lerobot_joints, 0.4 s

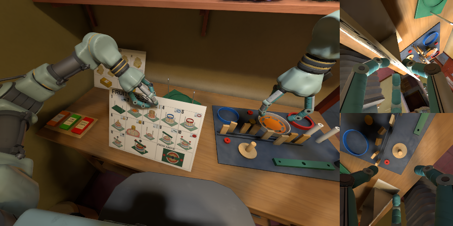R joints 114 55 -96 105 -116 123 16, 456 -300 283, 0 1 -100, -99 12 0, 80, tips 0 -48 147, 41 24 147, -41 24 147. L joints 83 49 -66 106 -99 95 18, 478 135 252, 1 -58 -82, 98 -16 12, 31, tips 0 21 147, 20 -12 147, -22 -13 147. Torso joints 370. Base. Head 8 46. Camera 106 11 586, 69 10 -72, 14 -99 0
{"right_j1.pos": 113.7, "right_j2.pos": 54.5, "right_j3.pos": -95.6, "right_j4.pos": 105.3, "right_j5.pos": -115.8, "right_j6.pos": 122.9, "right_j7.pos": 15.6, "right_grip.pos": 56, "right_thumb_x.pos": 0.0, "right_thumb_y.pos": -48.1, "right_thumb_z.pos": 146.5, "right_index_x.pos": 41.3, "right_index_y.pos": 23.6, "right_index_z.pos": 146.7, "right_middle_x.pos": -41.3, "right_middle_y.pos": 23.7, "right_middle_z.pos": 146.7, "left_j1.pos": 82.8, "left_j2.pos": 48.7, "left_j3.pos": -65.6, "left_j4.pos": 106.0, "left_j5.pos": -99.5, "left_j6.pos": 94.9, "left_j7.pos": 18.0, "left_grip.pos": 22, "left_thumb_x.pos": 0.0, "left_thumb_y.pos": 21.2, "left_thumb_z.pos": 147.0, "left_index_x.pos": 20.2, "left_index_y.pos": -12.1, "left_index_z.pos": 147.1, "left_middle_x.pos": -21.9, "left_middle_y.pos": -12.7, "left_middle_z.pos": 147.1, "t1.pos": 370.4, "forward.pos": 0.0, "left.pos": 0.0, "turn_left.pos": 0.0, "pan.pos": 7.9, "tilt.pos": 46.0}

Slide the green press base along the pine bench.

{"right_j1.pos": 113.6, "right_j2.pos": 54.5, "right_j3.pos": -95.6, "right_j4.pos": 105.3, "right_j5.pos": -115.8, "right_j6.pos": 122.9, "right_j7.pos": 15.6, "right_grip.pos": 56, "right_thumb_x.pos": 0.0, "right_thumb_y.pos": -47.5, "right_thumb_z.pos": 146.7, "right_index_x.pos": 41.6, "right_index_y.pos": 23.6, "right_index_z.pos": 146.8, "right_middle_x.pos": -41.6, "right_middle_y.pos": 23.6, "right_middle_z.pos": 146.8, "left_j1.pos": 82.8, "left_j2.pos": 48.0, "left_j3.pos": -65.7, "left_j4.pos": 104.4, "left_j5.pos": -99.1, "left_j6.pos": 95.0, "left_j7.pos": 16.5, "left_grip.pos": 13, "left_thumb_x.pos": 0.0, "left_thumb_y.pos": 20.2, "left_thumb_z.pos": 147.0, "left_index_x.pos": 12.6, "left_index_y.pos": -7.0, "left_index_z.pos": 146.4, "left_middle_x.pos": -14.1, "left_middle_y.pos": -8.1, "left_middle_z.pos": 146.1, "t1.pos": 370.4, "forward.pos": -0.1, "left.pos": 0.1, "turn_left.pos": 0.0, "pan.pos": 7.9, "tilt.pos": 46.0}
